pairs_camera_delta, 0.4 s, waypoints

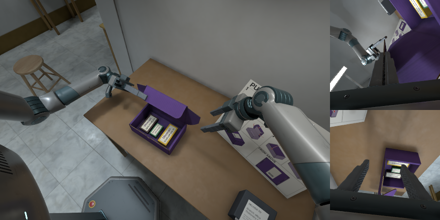R 179 45 640, -37 26 89, -55 71 -43, 78. L -90 -58 717, 83 46 -32, 33 6 94, 2. Base. Camera 1568, -3 -53 -84

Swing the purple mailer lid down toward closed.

R: position x=-1 y=-1 z=+0 rotation rx=-0.1 ry=+0.0 rz=+0.0 | L: position x=+7 y=+1 z=+17 rotation rx=+14.6 ry=+7.5 rz=-5.9 grip=-2 | base forward=+0 left=+0 turn_left=+0.0
